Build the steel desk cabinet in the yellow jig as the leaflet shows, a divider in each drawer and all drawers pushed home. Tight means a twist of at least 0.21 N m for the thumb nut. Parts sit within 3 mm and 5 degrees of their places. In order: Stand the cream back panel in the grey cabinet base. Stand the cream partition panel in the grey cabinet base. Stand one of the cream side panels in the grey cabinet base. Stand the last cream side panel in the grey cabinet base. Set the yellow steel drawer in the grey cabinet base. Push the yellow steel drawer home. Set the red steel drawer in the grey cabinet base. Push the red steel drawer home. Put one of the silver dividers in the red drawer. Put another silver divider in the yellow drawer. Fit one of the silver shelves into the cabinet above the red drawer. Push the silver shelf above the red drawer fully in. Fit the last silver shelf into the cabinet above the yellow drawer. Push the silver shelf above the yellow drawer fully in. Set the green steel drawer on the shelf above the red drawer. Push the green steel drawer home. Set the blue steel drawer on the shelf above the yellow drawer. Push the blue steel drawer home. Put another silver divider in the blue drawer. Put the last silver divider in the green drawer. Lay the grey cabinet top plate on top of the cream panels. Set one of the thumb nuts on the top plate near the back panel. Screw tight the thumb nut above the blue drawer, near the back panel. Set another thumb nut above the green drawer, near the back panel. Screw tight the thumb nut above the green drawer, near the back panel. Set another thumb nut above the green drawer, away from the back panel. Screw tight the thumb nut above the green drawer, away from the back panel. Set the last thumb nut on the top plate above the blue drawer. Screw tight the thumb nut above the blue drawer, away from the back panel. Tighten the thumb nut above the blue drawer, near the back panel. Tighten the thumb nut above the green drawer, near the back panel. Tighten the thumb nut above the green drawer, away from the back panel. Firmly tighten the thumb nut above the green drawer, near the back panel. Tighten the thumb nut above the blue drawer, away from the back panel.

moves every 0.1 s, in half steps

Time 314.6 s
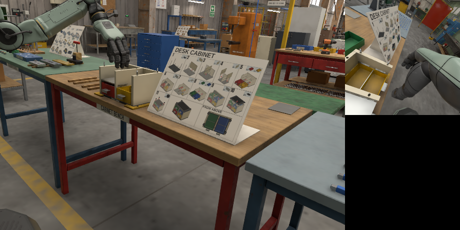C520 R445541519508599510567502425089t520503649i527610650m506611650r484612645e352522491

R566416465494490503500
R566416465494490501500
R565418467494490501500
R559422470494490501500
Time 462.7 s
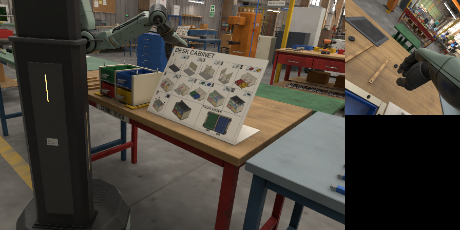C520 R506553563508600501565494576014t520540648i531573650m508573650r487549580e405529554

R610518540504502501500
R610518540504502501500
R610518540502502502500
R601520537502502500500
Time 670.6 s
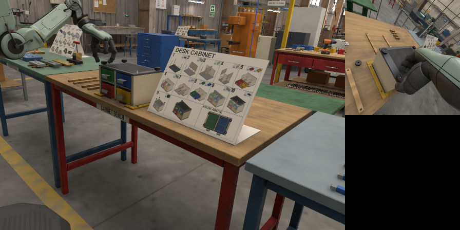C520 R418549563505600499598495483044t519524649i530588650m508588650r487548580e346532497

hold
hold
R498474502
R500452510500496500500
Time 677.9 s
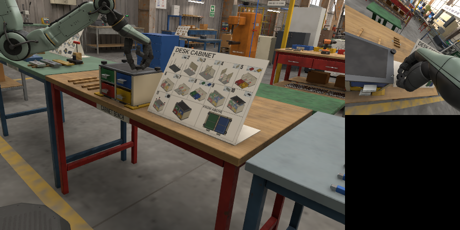C520 R465546516504600502592495538019t519535649i531573650m508573650r487551567e361530487

hold
hold
hold
hold
hold
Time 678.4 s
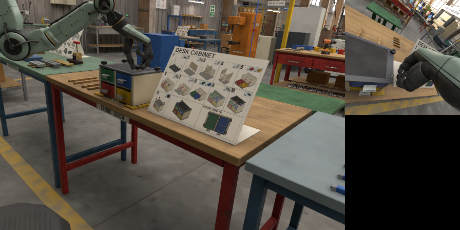C520 R465546516504600502592495538019t519535649i531573650m508573650r487551567e361530487

R496500511
R492502524
R490506524
R493508518
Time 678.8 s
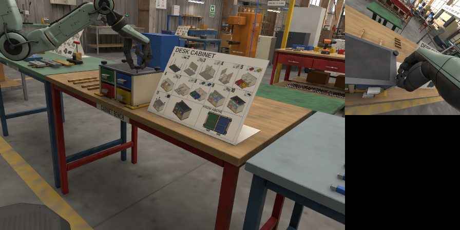C520 R464546520504600502592495538019t519535649i531573650m508573650r487551567e360530488

R496504511
hold
hold
R500502498
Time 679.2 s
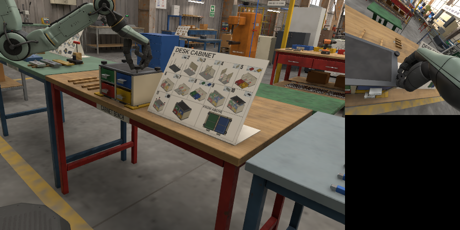C520 R463547521504600502592495538019t519535649i531573650m508573650r487551567e360530488

R500504500
R500508500
R500510500
R500510500
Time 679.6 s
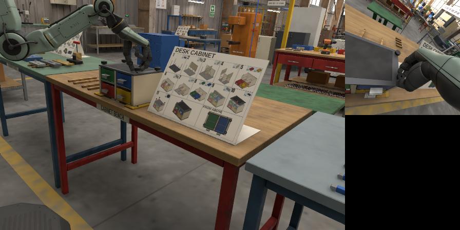C520 R463549521504600502592495538019t519535649i531573650m508573650r487551567e359531488

R500508500
R500508500
hold
hold
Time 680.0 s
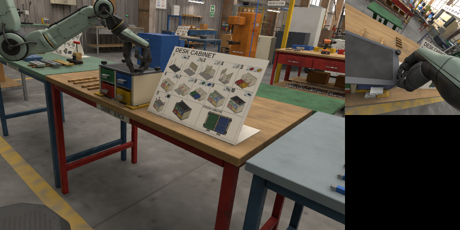C520 R463550521504600502592495538019t519535649i531573650m508573650r487551567e358531488

R500502500500528500500
R500502500500558500500
R500502502500568498500
R500502502500570498500
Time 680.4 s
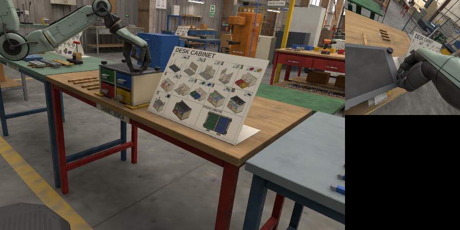C520 R463550522505600500600495498019t518535649i531573650m508573650r487551567e357531490

R502502500500570500500
R502502500498564500500t501512497i499494499m500494498
R502502500498538500500t500504499i500498499m500498499
Rt500499500i500501500m500501500
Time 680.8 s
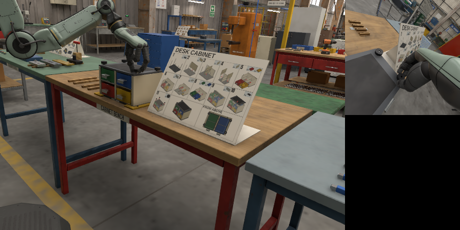C520 R463550521505600498592495462020t518534649i531573650m508574650r487551567e360530495

hold
Ri500502500m500501500
Rt501500500m500501500
Rt500497500i500504500m500504500
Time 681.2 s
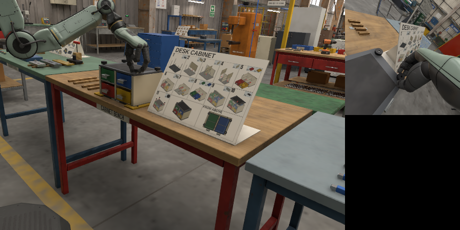C520 R463550521505600498592495462024t518532649i531575650m508575650r487551567e361530495

R500500500t501494499i500507500m500508500r500498504
Rt501491499i500510500m500510500r500497507
Rt501491500i500511500m500511500r500497508
Rt500493500i500510500m500509500r500499507
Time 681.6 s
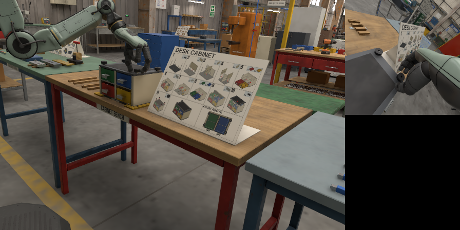C520 R463550521505600498592495462046t519523649i531587650m508588650r487548575e361530495

Rr500500505
Rt500499500
Rr500500502
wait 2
R505500495504500511500
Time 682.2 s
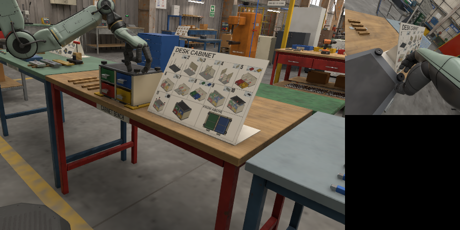C520 R463550521505600498592495462052t519521649i531592650m508592650r487548580e361530495

R508500498508500519500
R499498539505500513500
R485500570501500506500
R469498529
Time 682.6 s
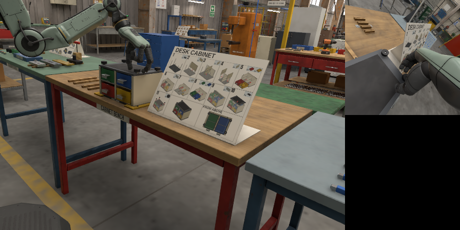C520 R463550527495600502592505462052t519521649i531592650m508592650r487548580e366528499

R460498461
R462500420
R471502414m498491498
R513502465500502502500i497493500m499495499
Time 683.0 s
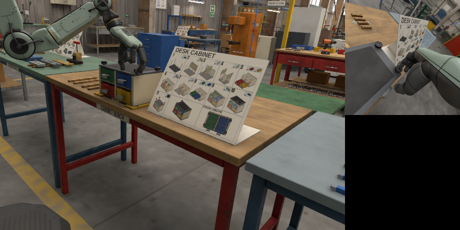C520 R456550517495600502592505462054t519521649i532595650m508592650r487548580e358530492

R557500532m500499500
R544502579
R505502589m500501500
R472498526
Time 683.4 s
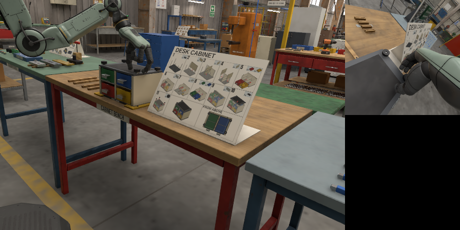C520 R463550530495600502592506462052t519521649i530591650m508591650r487548580e367528499

R456496454
R459498416i500501500
R472502418m499491499
R516504468i498492499
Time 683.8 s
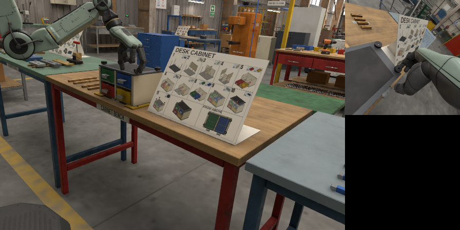C520 R456550517495600502592505462054t519521649i531595650m508592650r487548580e358530492

R557500532m500499500
R544500577i500499500
R502502585
R470498526
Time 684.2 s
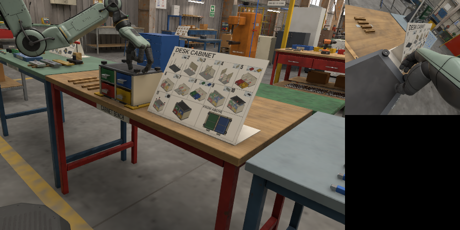C520 R463550529495600502592506462052t519521649i531591650m508591650r487548580e367528499

R457496455
R460498418
R471502416
R516504466m499495499
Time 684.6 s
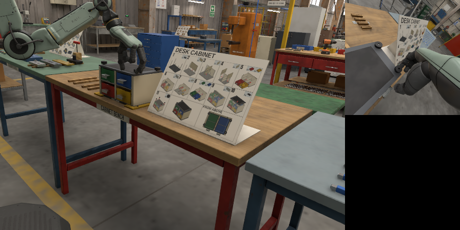C520 R456550519496600502592505462056t519521649i532598650m508593650r487548580e358530492

R557500530i499496500m500499500
R544500577
R503502587m500501500
R473500528i500501500
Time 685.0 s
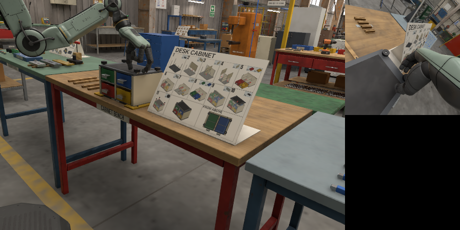C520 R463550530495600502592506462052t519521649i530591650m508591650r487548580e367528499

R459496455
R459498416
R471502416m499491499
R516504468i498492499
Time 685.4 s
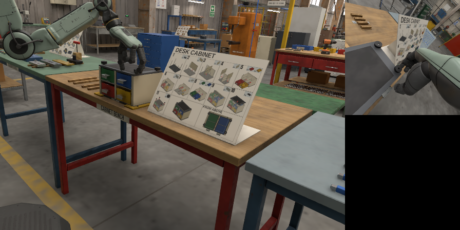C520 R456550517495600502592505462054t519521649i531595650m508592650r487548580e358530492

R557500532i500496500m500499500
R544500577i500499500
R503500587m500501500
R470498526
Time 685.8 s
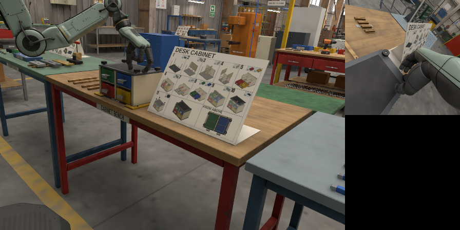C520 R463550529495600502592506462052t519521649i531591650m508591650r487548580e367528499

R457498455
R460498418
R471502416m498490499
R516504466m499495499
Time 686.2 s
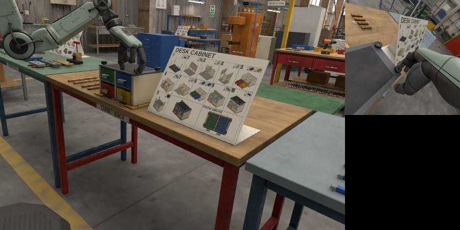C520 R456550517495600502592505462054t519521649i531595650m508592650r487548580e358530492

R559500531i499496500m500499500
R544500577i500499500
R503502587m500501500
R470498526
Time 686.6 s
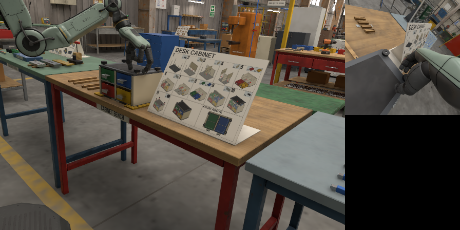C520 R463550530495600502592506462052t519521649i530591650m508591650r487548580e367528499

R457496455i500501500
R460498418
R471502416m498490499
R516504466i498492499
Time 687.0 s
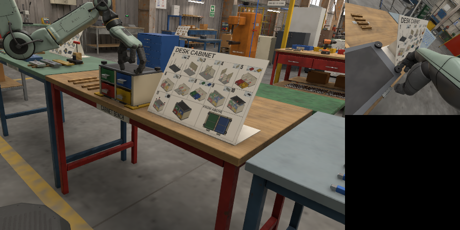C520 R456550517495600502592505462054t519521649i531595650m508592650r487548580e358530492

R559500531i499495500m500499500
R544500577i500499500m500501500
R503502587
R470498526
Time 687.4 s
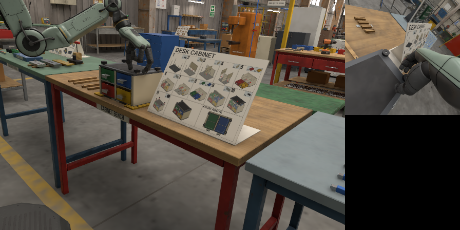C520 R463550530495600502592506462052t519521649i531591650m508592650r487548580e367528499

R456496454
R459498416
R472502418m499491498
R516504468m500496499
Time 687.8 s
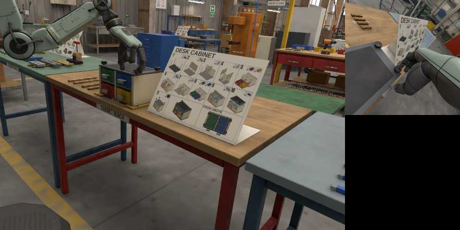C520 R456550517495600502592505462054t519521649i531595650m508592650r487548580e358530492

R560500523i499496500m500499500
R551500533i500499500
R521502514
Ri500501500
